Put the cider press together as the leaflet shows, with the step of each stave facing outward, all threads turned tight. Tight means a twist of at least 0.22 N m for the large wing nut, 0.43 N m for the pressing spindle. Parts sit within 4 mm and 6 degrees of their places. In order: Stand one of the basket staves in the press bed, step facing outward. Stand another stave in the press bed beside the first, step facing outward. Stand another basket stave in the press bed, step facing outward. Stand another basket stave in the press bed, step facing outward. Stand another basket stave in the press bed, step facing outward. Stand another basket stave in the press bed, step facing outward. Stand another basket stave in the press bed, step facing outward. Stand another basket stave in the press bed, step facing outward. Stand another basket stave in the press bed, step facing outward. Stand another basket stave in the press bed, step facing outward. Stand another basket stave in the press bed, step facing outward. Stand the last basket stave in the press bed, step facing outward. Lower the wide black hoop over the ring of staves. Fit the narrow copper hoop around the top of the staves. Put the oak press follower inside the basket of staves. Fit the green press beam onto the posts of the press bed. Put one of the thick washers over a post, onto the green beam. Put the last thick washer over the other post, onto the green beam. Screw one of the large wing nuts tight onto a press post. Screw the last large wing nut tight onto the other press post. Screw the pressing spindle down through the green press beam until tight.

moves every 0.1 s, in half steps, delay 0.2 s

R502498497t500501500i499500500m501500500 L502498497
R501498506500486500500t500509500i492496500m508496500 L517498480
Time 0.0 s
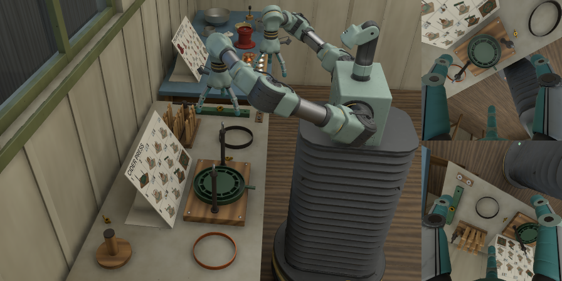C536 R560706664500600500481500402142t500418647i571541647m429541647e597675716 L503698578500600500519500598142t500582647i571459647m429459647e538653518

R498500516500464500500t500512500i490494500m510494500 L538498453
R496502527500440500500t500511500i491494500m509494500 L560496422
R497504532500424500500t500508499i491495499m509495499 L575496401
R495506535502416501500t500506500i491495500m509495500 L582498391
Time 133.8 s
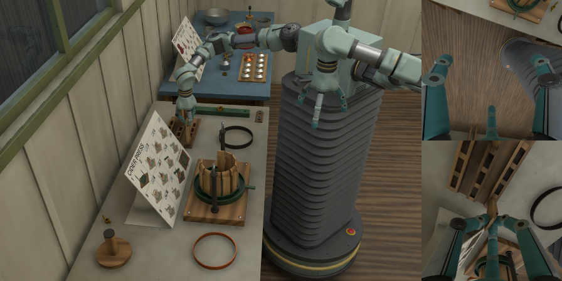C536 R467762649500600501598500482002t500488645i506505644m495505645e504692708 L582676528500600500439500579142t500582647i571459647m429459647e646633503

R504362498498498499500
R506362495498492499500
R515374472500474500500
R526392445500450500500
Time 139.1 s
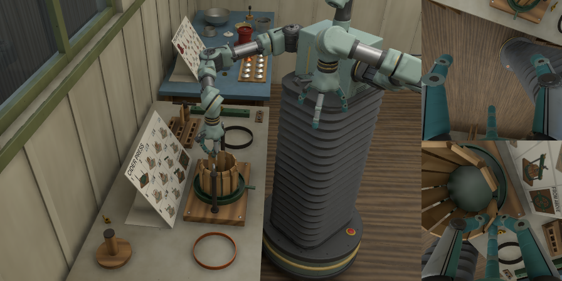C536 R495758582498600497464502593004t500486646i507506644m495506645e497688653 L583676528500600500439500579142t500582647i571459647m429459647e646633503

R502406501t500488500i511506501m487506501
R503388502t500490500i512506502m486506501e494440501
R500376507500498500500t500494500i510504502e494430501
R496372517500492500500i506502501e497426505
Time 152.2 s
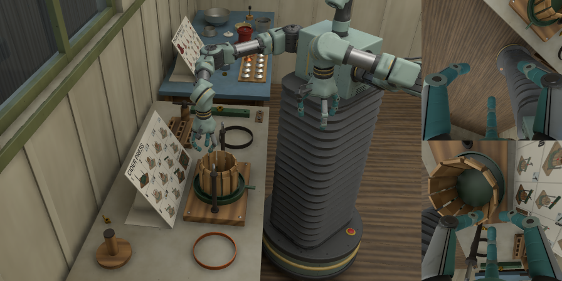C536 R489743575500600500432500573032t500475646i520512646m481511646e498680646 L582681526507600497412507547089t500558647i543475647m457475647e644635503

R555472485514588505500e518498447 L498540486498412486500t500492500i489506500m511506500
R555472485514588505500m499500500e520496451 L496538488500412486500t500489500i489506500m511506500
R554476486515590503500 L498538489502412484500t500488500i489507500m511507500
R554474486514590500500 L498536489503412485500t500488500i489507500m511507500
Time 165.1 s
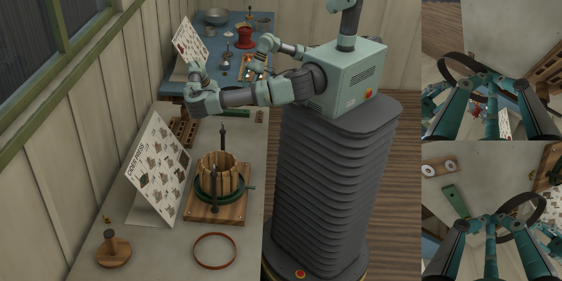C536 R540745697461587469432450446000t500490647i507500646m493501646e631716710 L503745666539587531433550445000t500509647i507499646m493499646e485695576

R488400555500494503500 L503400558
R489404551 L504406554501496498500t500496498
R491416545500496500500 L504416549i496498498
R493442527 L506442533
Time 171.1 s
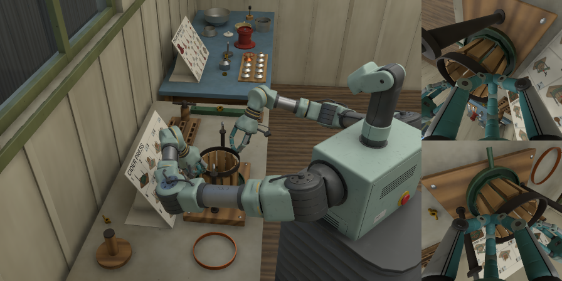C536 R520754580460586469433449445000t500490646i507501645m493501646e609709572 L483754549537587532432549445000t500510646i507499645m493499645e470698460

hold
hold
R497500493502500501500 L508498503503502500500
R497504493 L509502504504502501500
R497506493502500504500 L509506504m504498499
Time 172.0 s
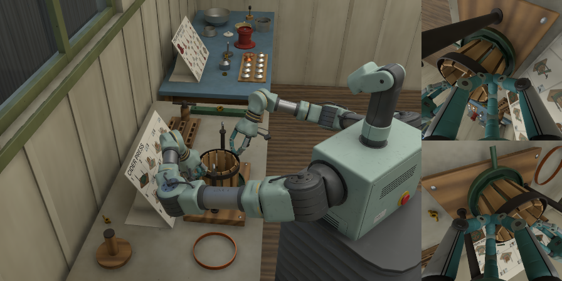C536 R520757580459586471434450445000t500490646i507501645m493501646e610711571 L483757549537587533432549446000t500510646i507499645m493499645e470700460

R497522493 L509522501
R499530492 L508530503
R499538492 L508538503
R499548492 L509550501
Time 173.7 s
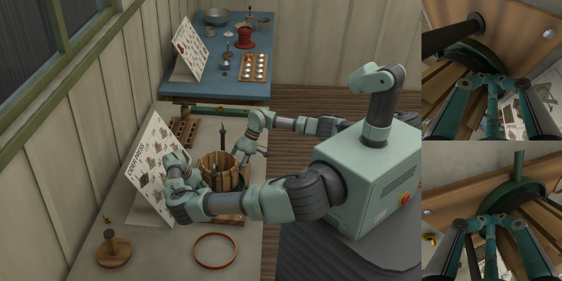C536 R520778580459586470434450444000t500490646i507502646m493502646e607720565 L483778549536587533432549446000t500510646i507498645m493498646e476711462

R514386508t500495501i507504501 L491386489m494496501
R511372505i503501500 L494374491t500502501i503499501m497499501
R513370506502500497500t500501500i500499500m499501500 L494368491498500503500t500500501
R516370509507500490500i499498500 L489370488493500507500t500499500i499501500m500501500
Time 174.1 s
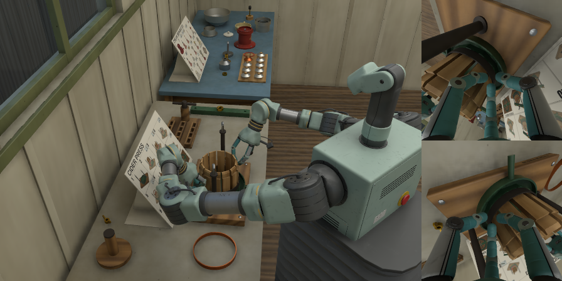C536 R524767583459586471434449444018t500482647i514511647m487508647e612716569 L479767546536587534432549446017t500517646i514490646m487491647e471705457

R524372514515500479500t500501500 L481372482483500517500
R533374523522500469500t500501500i499498500 L472376473473500528500t500499500i499501500
R541376529529500459500t500501500m500499500 L464376467465500536500t500499500
R543382533531500453500t500501500 L461380465461500541500
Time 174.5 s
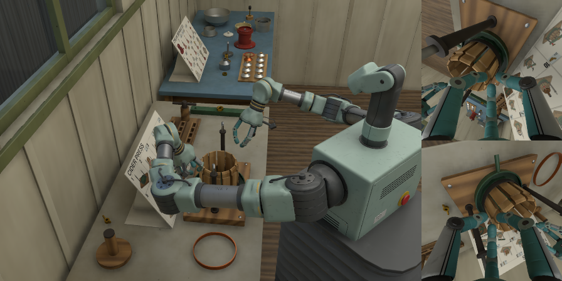C536 R526744585463589474432455442018t500483647i514510647m486508647e613703576 L477744544532590530430544444018t500517646i514491647m486491647e467691456

R541392532532500454500 L463392466461500541500t500499500i499501500m501501500
R536408528529500459500 L467408470466500537500
R526438516518500474500t500501500i499499500 L479440481477500523500
R514468508 L491468491489500512500
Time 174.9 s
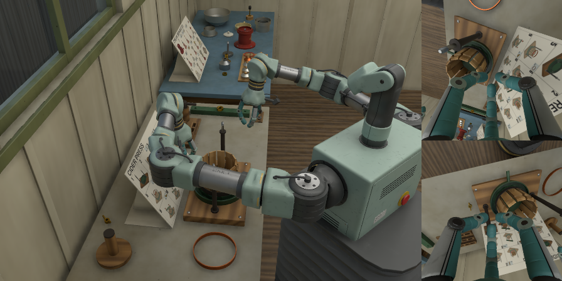C536 R533724591488599491424485437016t500484647i514509647m486508647e608679579 L469724538510599510423515438016t500516647i514491647m486492647e467670462

hold
hold
L504498498
hold
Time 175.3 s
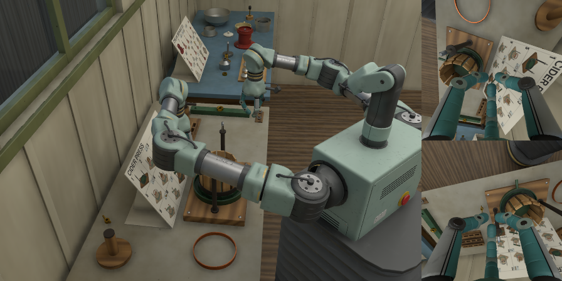C536 R537717593499600499423499436015t500485647i513508647m486508647e605669578 L466717536500600501422500437015t500515647i513492647m487492647e469662465

hold
hold
R503500495 L502498497
L503500495
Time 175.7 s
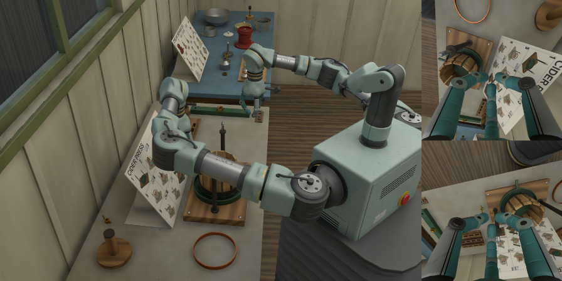C536 R537717593499600499423499436014t500485647i513508647m486508647e605669578 L466717536500600500422500437015t500515647i513492647m487492647e469662465

hold
hold
hold
R530498485 L513500482500506500500t500504500i504498500m496498500
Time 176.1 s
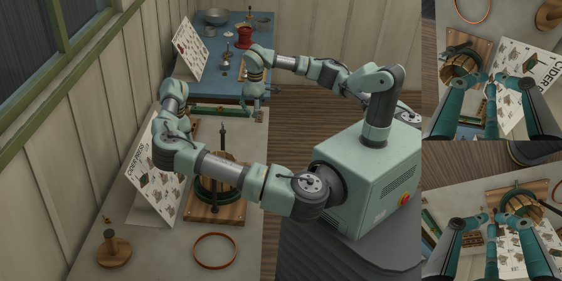C536 R537717593499600499423499436014t500485647i513508647m486508647e605670578 L466717535500600500422500437015t500515647i513492647m487492647e469662464

R557498471 L524502466500514500500t500512500i511494500m489494500
R589498457501500498500 L536504445500522500500t500520500i518490500m482490500
R602496449e592522526 L546504435500526500500t500525500i522488500m478487500
R608496447 L549506427500528500500t500526500i524487500m476486500
R610498445 L549510424498530499500t500526500i524486500m476486500
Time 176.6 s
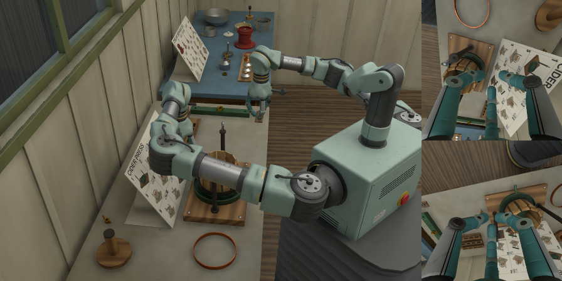C536 R544717589500600500423499436014t500485647i513508647m486508647e614671581 L469718531500600500418500443036t500527647i522487647m478487647e467662459

R610498448 L546520427498530499500t500526500i524486500m476486500
R610500448 L544532431498532499500t500523500i524486499m476486499
R610498448 L539544437498532499500t500519500i520489499m480489499
R608498447 L536554442498532499500i512493499m488493499
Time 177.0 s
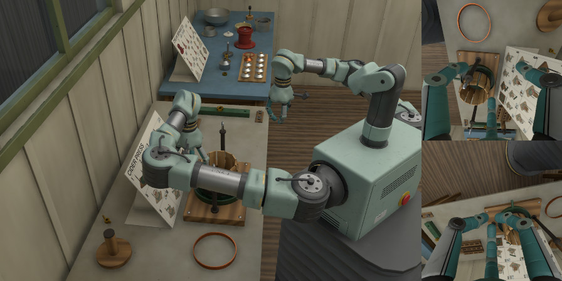C536 R563717580500600500423500436014t500485647i513508647m486508647e632675584 L477720518500600500409500458104t500561647i551470648m449470648e463664448

R599498450 L532564451500532500500t500507499
R584498457 L527572458500530500500
R554498472 L524576463500530500500
L520578465500530500500t500501500
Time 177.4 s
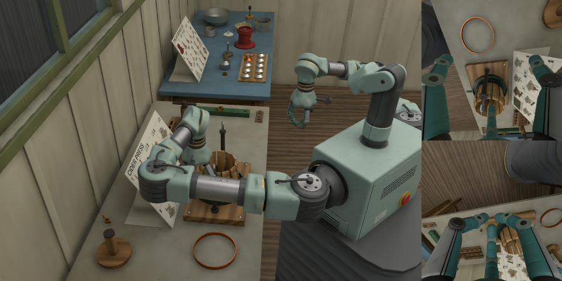C536 R582717571500600500423500436014t500485647i513508647m486508647e648677584 L484729508500600500403500477142t500580647i571459646m429459647e462669441

L520580468500530500500
R501498498 L520580468500530500500
L520580468500528500500
L521578466500528500500
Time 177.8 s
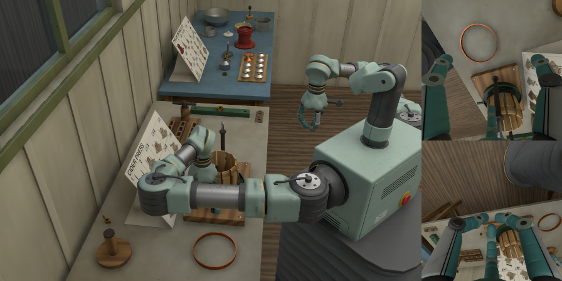C536 R589717568500600500423500436014t500485647i513508647m486508647e654677583 L488743502500600500400500495142t500582646i571459646m429459647e461676437

L521578466500528500500
L523578467500528500500
L520578468500528500500
L519578469500528500500
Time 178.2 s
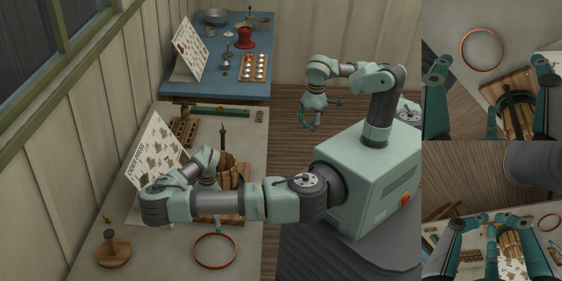C536 R589717568500600500423500436014t500485647i513508647m486508647e654677583 L491758496500600500401500513142t500582647i571459647m429459647e461683434

L517580473500526500500
L514578476500522500500e508536503
L512572484
L507558490502508501500
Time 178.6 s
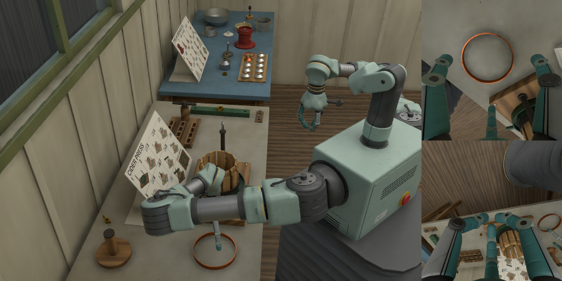C536 R589717568500600500423500436014t500485647i513508647m486508647e654677583 L494772491500600499404500530142t500582647i571459647m429459647e462691433

L503538495
hold
hold
hold
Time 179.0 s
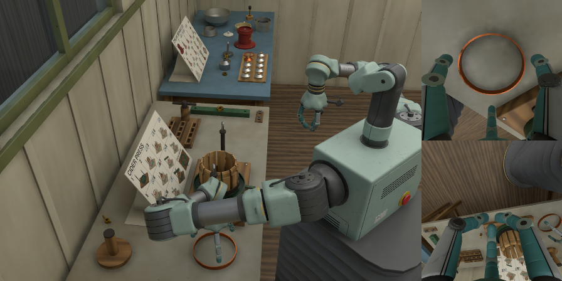C536 R589717568500600500423500436014t500485647i513508647m486508647e654677583 L496784489500600499407500536142t500582647i571459647m429459647e464696433

hold
hold
hold
R500498500 L500496500
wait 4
Lt500504498i504498498m496498498
Lt500514492i512493493m488493493
Lt500522485i520488486m480489486
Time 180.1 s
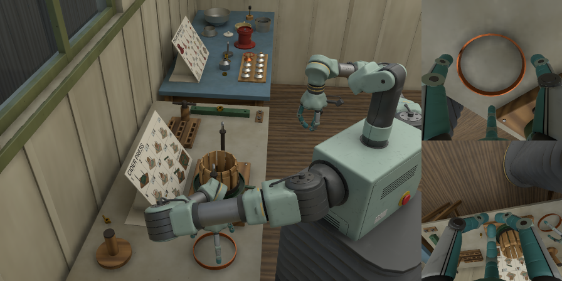C536 R588717568500600500423500436014t500485647i513508647m486508647e654677583 L495784489500600500407500536142t500582647i571459647m429459647e464696433

Lt500522483i520488484m480489484
Li514492488m486492488
hold
hold
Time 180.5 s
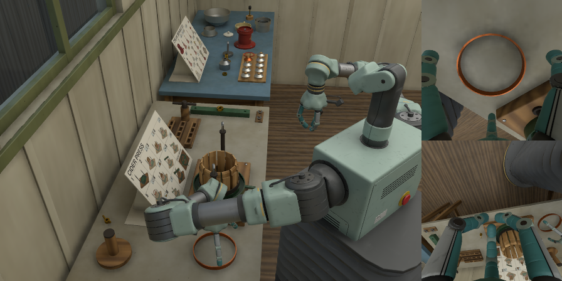C536 R588717568500600500423500436014t500485647i513508647m486508647e654677583 L495784489500600500407500536142t500603633i589449635m411449635e464696433

hold
L501518498t500496503i496502503m504502503
L501540498t500488510i489507508m512506508
L502556497501498498500i489507508
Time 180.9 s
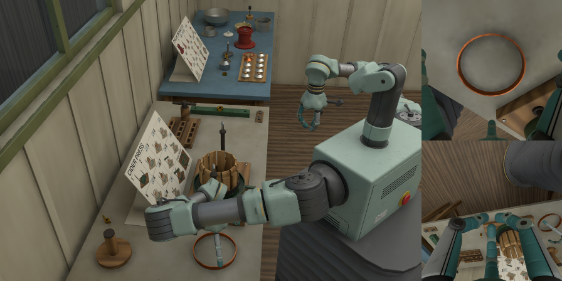C536 R588717568500600500423500436014t500485647i513508647m486508647e654677583 L495784489500600500407500536142t500609627i595445629m404445629e464696433

L504554498t500488510i490506508m510506507
L501536498t500487509i491505507m509506507
L501516498t500487508i489506508m510506508
L501502498t500488506i488506507m510506507
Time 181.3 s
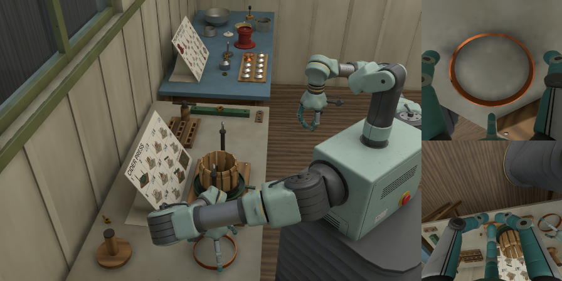C536 R588717568500600500423500436014t500485647i513508647m486508647e654677583 L496794489500600500406500535142t500595639i583452638m417452638e465701434

Lt500491503i489506505m510506505
Lt500505497i501500500m510506503
Lt500502499i496503502m503502502
Lt500494502i489507505m509504504
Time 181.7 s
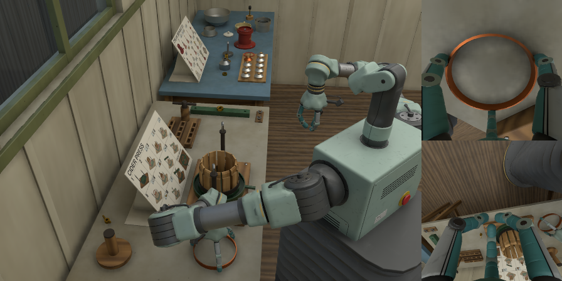C536 R588717568500600500423500436014t500485647i513508647m486508647e654677583 L495795489500600500406500535142t500585645i574457644m426458644e466703434

Lt500487504i480511507m517509506
Lt500488504i480510507m518510506
Lm518510506
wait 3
L500466500500502500500
L500432503
L500396510500508500500e482438505
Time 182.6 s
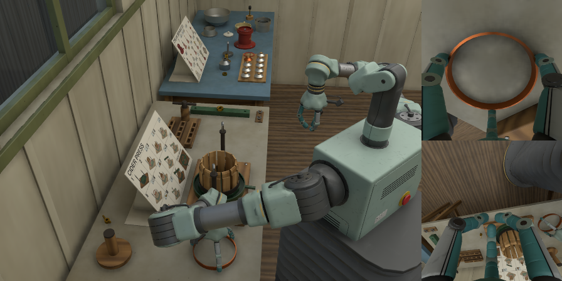C536 R589717568500600500423500436014t500485647i513508647m486508647e654677583 L496795489500600500406500535142t500585644i574458644m428459646e466703434

R502496497 L504380515500512500500
L505372521499518502500
L506372526499522502500m518508505
L504372530500524500500
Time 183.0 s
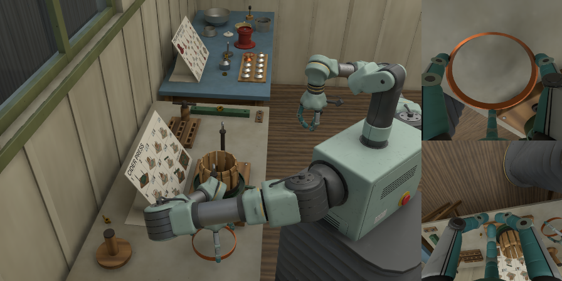C536 R588717568500600500423500436014t500485647i513508647m486508647e654677583 L495781490500600501408500539142t500586644i574458644m428460646e463694434

L505374531498526499500
L504374530498526499500
Re497498500 L505374531500526500500e499420529
L505372531500524500500
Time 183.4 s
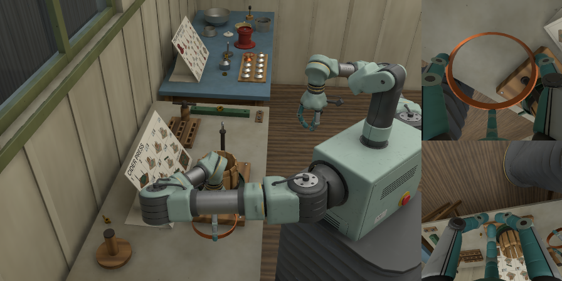C536 R588717568500600500423500436014t500485647i513508647m486508647e654677583 L496758495500600500414500551142t500586644i574458644m428460646e461682436

L505374535500524500500
L507384549500526500500
L509398567500530500500
L510424590500530500500
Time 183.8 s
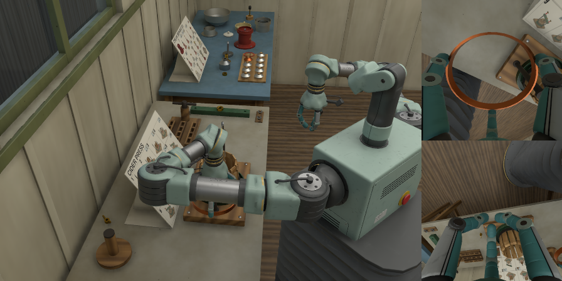C536 R588717568500600500423500436014t500485647i513508647m486508647e654677583 L497737501500600500423500564142t500586644i574458644m428460646e462668441

L512448609500528500500
L512472621500526500500
L512484626500526500500
L513492624500526500500
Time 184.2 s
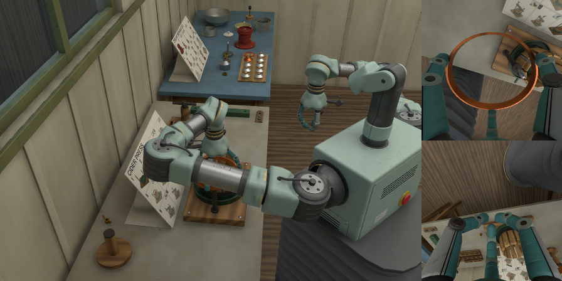C536 R588717568500600500423500436014t500485647i513508647m486508647e654677583 L498722516501600500436500577142t500586644i574458644m428460646e465658453

L513494624502526501500m519507506
L513494624502524501500
L512494621502524501500
L510494610502522501500
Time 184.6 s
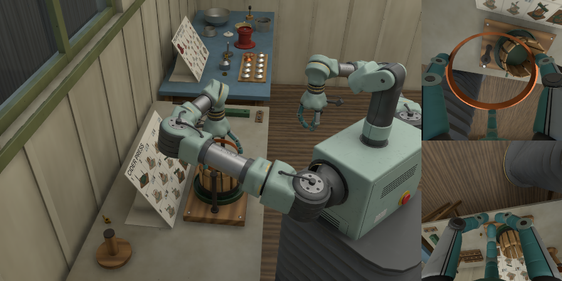C536 R589717568500600500423500436014t500485647i513508647m486508647e654677583 L500721538501600499449501586142t500586644i574458644m428460646e474656473

L509494595502520501500
L506496561
L503496527
hold
